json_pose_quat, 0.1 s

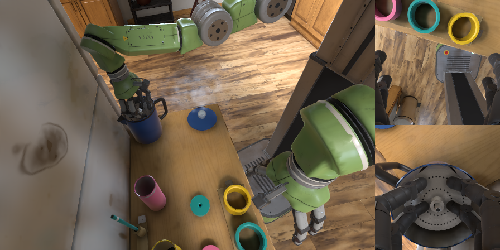R 587 -231 141, -12 12 -98, 71 71 0, 24, tips 18 -20 146, 18 20 146, -18 20 146, -18 -20 146. L 404 219 201, 0 0 -100, 0 -100 0, 126, tips 18 74 147, 18 -74 147, -18 -74 147, -18 74 147. Base. Camera 592 257 630, -19 -57 -80, -90 43 -9
{"right": {"position": [0.587, -0.231, 0.141], "rotation": [0.081, -0.380, -0.921, -0.034], "gripper": 0.024, "thumb": [0.018, -0.020, 0.146], "index": [0.018, 0.020, 0.146], "middle": [-0.018, 0.020, 0.146], "ring": [-0.018, -0.020, 0.146]}, "left": {"position": [0.404, 0.219, 0.201], "rotation": [0.000, -1.000, 0.000, 0.001], "gripper": 0.126, "thumb": [0.018, 0.074, 0.147], "index": [0.018, -0.074, 0.147], "middle": [-0.018, -0.074, 0.147], "ring": [-0.018, 0.074, 0.147]}, "base": [0.000, 0.000, 0.000]}

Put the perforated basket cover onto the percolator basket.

{"right": {"position": [0.587, -0.231, 0.142], "gripper": 0.026, "thumb": [0.018, -0.021, 0.147], "ring": [-0.018, -0.022, 0.147]}, "left": {"position": [0.403, 0.219, 0.201]}}
